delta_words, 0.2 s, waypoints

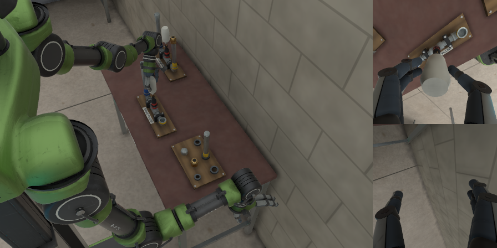R 233 1122 507, 54 83 14, 79 -56 24, 126, tips 0 -75 146, 12 74 147, -12 74 147. L -190 1160 1206, 1 100 4, -25 4 -97, 50, tips 0 34 145, 12 -33 147, -12 -33 146. Base. Camera 2129, -1 78 63, 100 1 0

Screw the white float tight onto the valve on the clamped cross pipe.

R left 1 up 1 tipaway 0i500500500m500500500 L left 1 near 2 ccw 38 close 1t500500500i500500500m500500500 B500500499
